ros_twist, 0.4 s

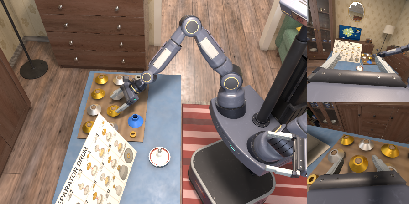R 628 -364 75, 82 -5 -57, -6 -100 0, 90. L 300 287 412, 77 -64 -7, -63 -77 8, 110. Base. Camera 816 534 1213, -25 -57 -78, -91 41 0

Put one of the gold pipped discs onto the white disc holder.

right_twist: {linear: {x: 0.018, y: -0.001, z: -0.043}, angular: {x: 0.00, y: 0.00, z: 0.00}}
right_gripper: {position: 0.090}
left_twist: {linear: {x: 0.000, y: 0.000, z: 0.000}, angular: {x: 0.00, y: 0.00, z: 0.00}}
left_gripper: {position: 0.110}
cmd_vel: {linear: {x: 0.000, y: 0.000}, angular: {z: 0.000}}
